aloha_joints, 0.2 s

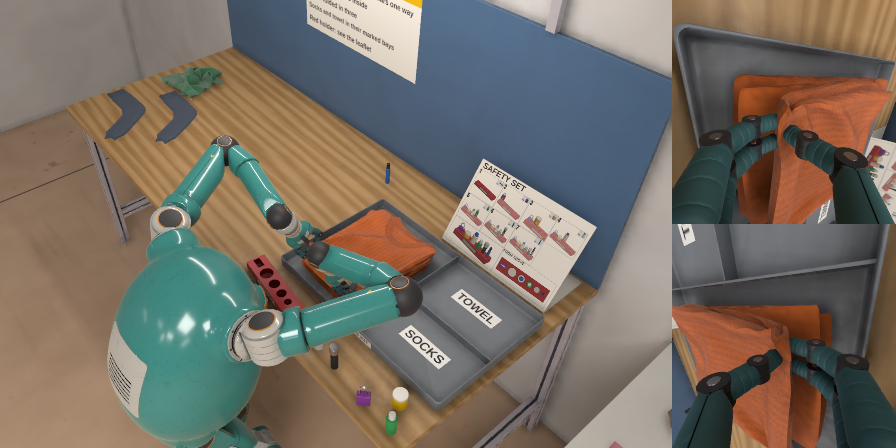R joints 113 56 -89 132 -118 81 106, 454 -83 96, 50 1 -86, -86 0 -50, 4, tips 0 -10 143, 12 11 145, -12 11 145. L joints 109 60 -84 134 -120 85 103, 459 107 99, 52 1 -86, 86 1 52, 1, tips 0 8 143, 12 -11 145, -12 -10 146. Torso joints 426. Base. Camera -358 -1032 1488, 46 58 -68, 78 -63 -1
[1.895, 1.041, -1.465, 2.340, -2.096, 1.477, 1.801, 0.01, 0.000, 0.008, 0.143, 0.012, -0.011, 0.145, -0.012, -0.010, 0.146, 1.980, 0.978, -1.547, 2.310, -2.065, 1.416, 1.853, 0.03, 0.000, -0.010, 0.143, 0.012, 0.011, 0.145, -0.012, 0.011, 0.145, 0.426, 0.000, 0.000, 0.000]

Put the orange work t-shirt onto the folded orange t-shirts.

[1.871, 1.029, -1.475, 2.345, -2.116, 1.479, 1.814, 0.00, 0.000, -0.009, 0.134, 0.012, 0.003, 0.139, -0.012, 0.004, 0.139, 1.955, 0.965, -1.558, 2.311, -2.082, 1.416, 1.864, 0.00, 0.000, 0.006, 0.135, 0.012, -0.002, 0.139, -0.012, -0.002, 0.139, 0.426, 0.000, 0.000, 0.000]
